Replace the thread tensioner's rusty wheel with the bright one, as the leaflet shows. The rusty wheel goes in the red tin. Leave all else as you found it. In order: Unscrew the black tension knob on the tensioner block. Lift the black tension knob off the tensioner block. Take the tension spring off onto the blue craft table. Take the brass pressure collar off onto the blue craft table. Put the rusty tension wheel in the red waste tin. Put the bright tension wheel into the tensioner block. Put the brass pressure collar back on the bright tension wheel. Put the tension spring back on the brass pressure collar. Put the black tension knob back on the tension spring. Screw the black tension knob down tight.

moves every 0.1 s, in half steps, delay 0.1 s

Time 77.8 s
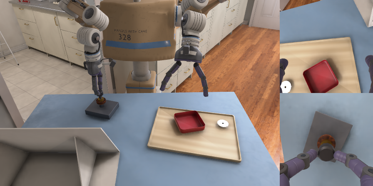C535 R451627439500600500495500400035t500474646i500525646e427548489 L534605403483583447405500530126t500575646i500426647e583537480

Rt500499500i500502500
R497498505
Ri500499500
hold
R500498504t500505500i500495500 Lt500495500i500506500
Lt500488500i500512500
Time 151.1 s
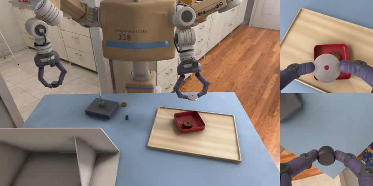C535 R405616441500600500416500445022t500480645i500519646e404537499 L540623415506583444400501491035t500526630i500475630e580546474

L407498526499536502500i500508497
L405498526499538502500
L402498527502538501500
L405496526502536501500
L405496526499536502500
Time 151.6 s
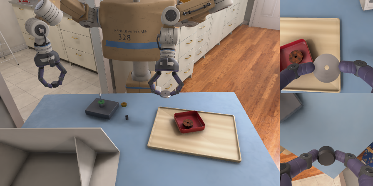C535 R405616441500600500416500445022t500480645i500519646e404537499 L514623422487583446403500524035t500526630i500475630e570546472

L407498526499536502500
L407498526500538500500
L407496526500538500500
L405496526499538502500
L405498526501536503500
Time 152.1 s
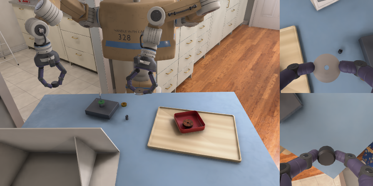C535 R405616441500600500416500445022t500480645i500519646e404537499 L488623428470583453416501555035t500526630i500475630e558548471

L406496525501536503500t500494497i500509496
L407496526499536502500t500493497i500512496e444510504
L406498528499538502500t500491496i500513494e438504509
L406496528499538502500t500490496i500515494
L416496524499534502500t500489495i500517493
